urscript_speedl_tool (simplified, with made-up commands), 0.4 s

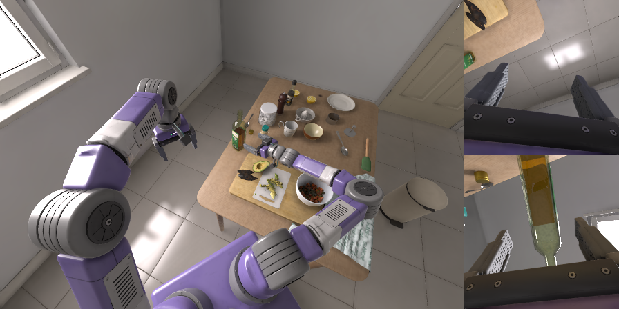R 109 751 614, -63 34 70, -74 0 -67, 94. L -177 512 381, 0 100 0, -87 0 -49, 94. Camera 906, 0 82 58, 100 0 0

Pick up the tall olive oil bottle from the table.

right: speedl(in_tool([-0.004, -0.002, 0.031, 0.00, 0.00, 0.00]), a=5)
right: rq_move(0)
left: speedl(in_tool([0.000, 0.000, 0.000, 0.00, 0.00, 0.00]), a=5)
left: rq_move(0)
